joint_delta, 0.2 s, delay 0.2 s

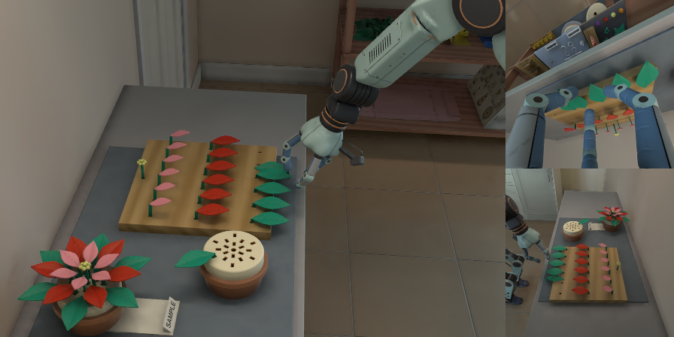R joints 35 33 103 48 21 -111, 485 -303 91, 40 -5 -92, 77 57 30, 41, tips 0 -28 147, 28 16 146, -22 13 147. Torso joints 254. Base. Camera 514 913 976, 5 -81 -59, -100 -7 2

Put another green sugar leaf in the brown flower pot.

R549549455618491171499i500500500m500500500 B500500500
